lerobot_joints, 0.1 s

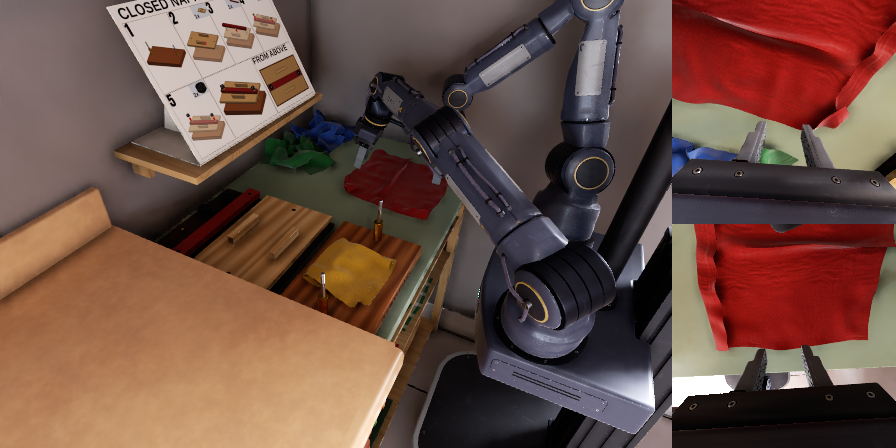R joints -22 14 -21 122 -22 45 16, 363 -228 71, 3 0 -100, 1 -100 1, 43. L joints -39 83 17 26 -45 76 -122, 585 -222 62, 27 1 -96, -10 99 -2, 44. Torso joints 438. Base. Camera 161 797 680, 35 -71 -61, -89 -45 1
{"right_j1.pos": -21.8, "right_j2.pos": 13.5, "right_j3.pos": -21.3, "right_j4.pos": 122.5, "right_j5.pos": -22.1, "right_j6.pos": 45.4, "right_j7.pos": 15.8, "right_grip.pos": 39, "left_j1.pos": -39.1, "left_j2.pos": 83.5, "left_j3.pos": 17.4, "left_j4.pos": 26.5, "left_j5.pos": -44.5, "left_j6.pos": 76.4, "left_j7.pos": -122.3, "left_grip.pos": 40, "t1.pos": 437.7, "forward.pos": 0.0, "left.pos": 0.0, "turn_left.pos": 0.0}

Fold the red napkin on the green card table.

{"right_j1.pos": -22.1, "right_j2.pos": 13.7, "right_j3.pos": -21.3, "right_j4.pos": 122.5, "right_j5.pos": -22.1, "right_j6.pos": 45.6, "right_j7.pos": 16.7, "right_grip.pos": 39, "left_j1.pos": -39.1, "left_j2.pos": 83.5, "left_j3.pos": 17.4, "left_j4.pos": 26.4, "left_j5.pos": -44.6, "left_j6.pos": 76.2, "left_j7.pos": -122.6, "left_grip.pos": 40, "t1.pos": 437.8, "forward.pos": 0.0, "left.pos": 0.0, "turn_left.pos": 0.0}
